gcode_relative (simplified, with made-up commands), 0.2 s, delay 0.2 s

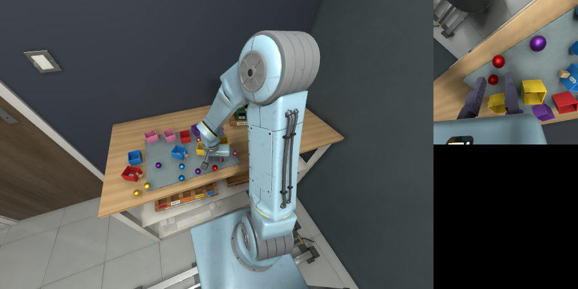R 401 54 84, -1 0 -100, 34 94 0, 35. Base. Camera 15 160 642, 63 -21 -75, -32 -95 0

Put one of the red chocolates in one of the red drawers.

G91 G1 X-0.1 Y0.2 Z-0.5
